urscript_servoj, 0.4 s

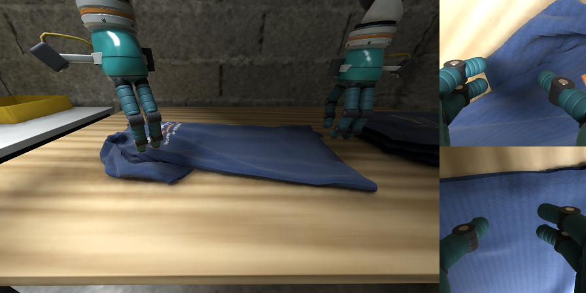R joints 91 71 -71 99 91 -84 -119, 509 -260 83, -1 0 -100, -98 21 1, 46, tips 0 -32 145, 12 32 146, -12 31 147. L joints 96 61 -72 115 -89 86 115, 434 139 94, -1 0 -100, 77 64 -1, 49, tips 0 34 145, 12 -32 146, -12 -32 146. Torso joints 435. Base. Head 0 28. Camera 195 0 199, 88 0 -47, 0 -100 0
servoj([1.5810, 1.2338, -1.2313, 1.7328, 1.5964, -1.4719, -2.0784]) # right
rq_move(161) # right
set_thumb([0.000, -0.032, 0.145]) # right
set_index([0.012, 0.032, 0.146]) # right
set_middle([-0.012, 0.031, 0.147]) # right
servoj([1.6805, 1.0667, -1.2651, 2.0093, -1.5597, 1.5006, 2.0036]) # left
rq_move(156) # left
set_thumb([0.000, 0.034, 0.145]) # left
set_index([0.012, -0.032, 0.146]) # left
set_middle([-0.012, -0.032, 0.146]) # left
set_torso([0.435])
set_base([0.000, 0.000, 0.0000])
set_head([0.0018, 0.4890])

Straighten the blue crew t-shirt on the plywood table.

servoj([1.5568, 1.2051, -1.2410, 1.6895, 1.5659, -1.4414, -2.1143]) # right
set_thumb([0.000, -0.033, 0.145]) # right
set_index([0.012, 0.031, 0.146]) # right
servoj([1.6663, 1.0466, -1.3009, 1.9972, -1.5952, 1.4683, 2.2475]) # left
rq_move(155) # left
set_base([0.000, 0.000, -0.0002])
